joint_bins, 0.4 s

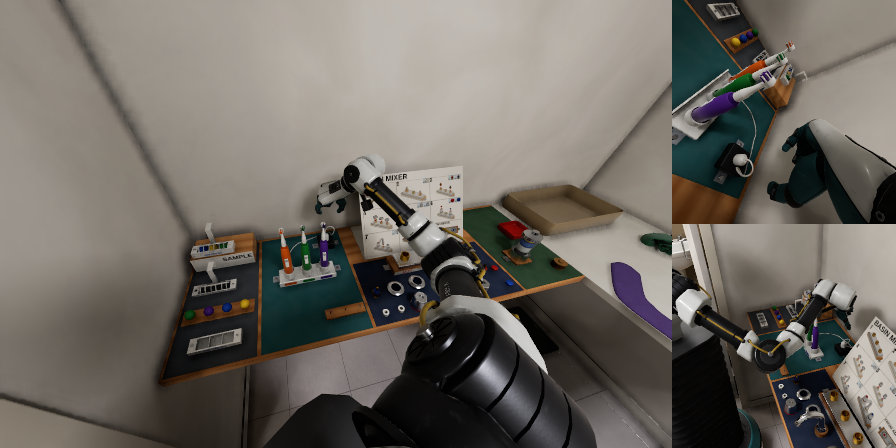R joints 24 57 95 73 -75 -56, 519 -483 175, 32 -24 -91, 60 80 0, 32, tips 15 14 124, 15 79 126, 7 44 75, -10 40 66, -21 39 59. Torso joints 376. Base. Head -44 39. Camera 62 -66 636, 55 -54 -64, -69 -72 1

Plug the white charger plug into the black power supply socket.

126 133 131 134 131 125 86 128 128 128 128 128 128 128 128 128 128 128 128 128 128 128 128 128 128 128 128 128
